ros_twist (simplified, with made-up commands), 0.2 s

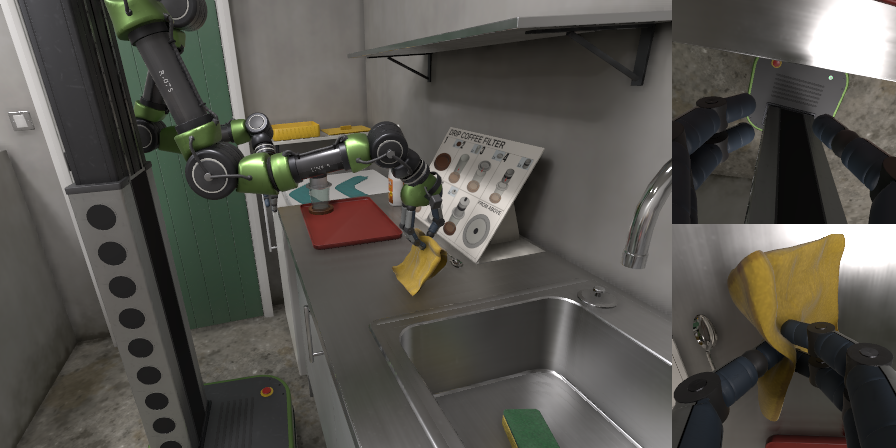R 594 -287 95, 5 1 -100, -99 -12 -5, 0, tips 0 -7 146, 12 7 147, -12 7 147. L 263 130 83, 0 0 -100, 17 -99 0, 40, tips 0 29 146, 12 -28 147, -12 -28 147. Base. Camera 306 -1042 453, 12 92 -36, 99 -15 -6

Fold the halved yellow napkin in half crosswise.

right_twist: {linear: {x: 0.011, y: -0.002, z: 0.183}, angular: {x: 0.01, y: -0.27, z: 0.00}}
right_gripper: {position: 0.000}
right_thumb: {thumb_x: 0.000, thumb_y: 0.000, thumb_z: 0.000}
right_index: {index_x: 0.000, index_y: 0.000, index_z: 0.000}
right_middle: {middle_x: 0.000, middle_y: 0.000, middle_z: 0.000}
left_twist: {linear: {x: 0.000, y: 0.000, z: 0.000}, angular: {x: 0.00, y: 0.00, z: 0.00}}
left_gripper: {position: 0.040}
left_thumb: {thumb_x: 0.000, thumb_y: 0.000, thumb_z: 0.000}
left_index: {index_x: 0.000, index_y: 0.000, index_z: 0.000}
left_middle: {middle_x: 0.000, middle_y: 0.000, middle_z: 0.000}
cmd_vel: {linear: {x: 0.000, y: 0.000}, angular: {z: 0.00}}
